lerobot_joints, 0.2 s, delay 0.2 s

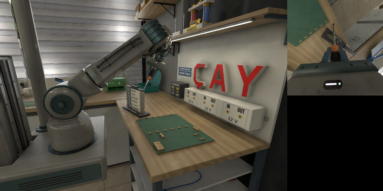R joints 2 55 73 73 -26 85 -4, 479 376 1167, -36 22 -90, -83 36 42, 27. Torso joints 606. Base. Camera 193 -513 1285, 25 93 -25, 96 -27 -2
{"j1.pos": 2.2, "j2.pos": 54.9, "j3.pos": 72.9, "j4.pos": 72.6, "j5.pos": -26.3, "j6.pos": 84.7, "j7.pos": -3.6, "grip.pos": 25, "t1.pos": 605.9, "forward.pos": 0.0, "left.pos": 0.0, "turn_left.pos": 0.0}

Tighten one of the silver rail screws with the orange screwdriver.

{"j1.pos": -4.0, "j2.pos": 54.5, "j3.pos": 77.7, "j4.pos": 69.9, "j5.pos": -27.6, "j6.pos": 79.5, "j7.pos": -12.2, "grip.pos": 16, "t1.pos": 606.2, "forward.pos": 0.0, "left.pos": 0.0, "turn_left.pos": 0.0}
